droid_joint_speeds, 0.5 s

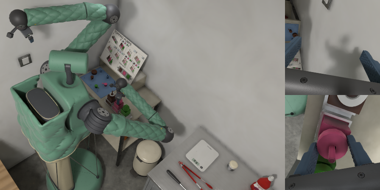R joints 57 32 -78 133 -115 104 154, 474 -9 124, 0 1 -100, 85 52 1, 54. L joints 133 -14 9 137 -149 -96 -158, 8 362 749, 23 51 -83, -12 86 50, 110. Torso joints 753. Base. Camera -418 -879 1713, 52 38 -76, 72 -68 15

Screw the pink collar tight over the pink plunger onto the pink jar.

[0.00, 0.00, 0.00, -0.01, 0.01, 0.00, 0.00, 0.41, 0.00, 0.00, 0.00, 0.00, 0.00, 0.00, 0.00, 0.00, 0.000, 0.000, 0.000, 0.000]
